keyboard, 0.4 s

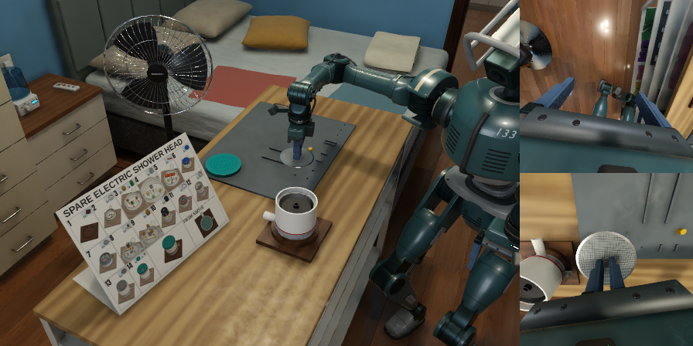R 113 858 1201, 0 100 0, 24 0 97, 11. L 490 765 639, 0 100 0, -76 0 65, 110. Base. Camera 1802, 0 61 79, 100 0 0

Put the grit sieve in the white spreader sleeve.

R> a6 r25 s93 e1 x11
